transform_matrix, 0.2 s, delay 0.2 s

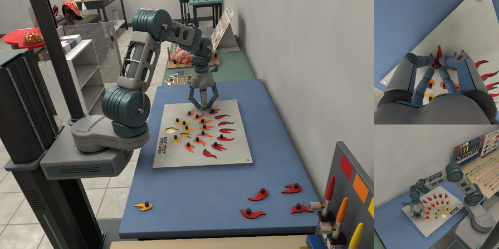R 455 288 34, 0 0 -100, 8 -100 0, 25, tips 0 -22 158, 22 0 157, 0 22 157, -22 0 158. Base. Camera 459 -831 642, -7 84 -53, 100 2 -9
matrix: 0.997 0.081 -0.002 0.455 0.081 -0.997 0.000 0.288 -0.002 0.000 -1.000 0.034; gripper: 0.025; thumb: 0.000 -0.022 0.158; index: 0.022 0.000 0.157; middle: 0.000 0.022 0.157; ring: -0.022 0.000 0.158
base: 0.000 0.000 0.000

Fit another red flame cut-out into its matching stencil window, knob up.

matrix: 0.961 0.276 0.000 0.466 0.276 -0.961 0.001 0.253 0.000 -0.002 -1.000 0.057; thumb: 0.000 -0.022 0.157
